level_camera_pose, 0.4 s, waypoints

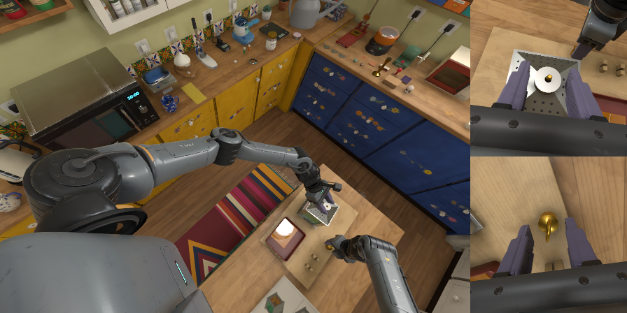R 444 906 -33, -1 100 0, 57 1 -82, 42. L 392 771 128, 58 64 -50, -65 0 -76, 47. Base. Camera 958, 0 90 43, 100 0 0
R611726242499600500557501418042 L598693282558564450435500424047 B500500500

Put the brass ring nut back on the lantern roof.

R611733242500600500557500418042 L598692282558564450435500424052
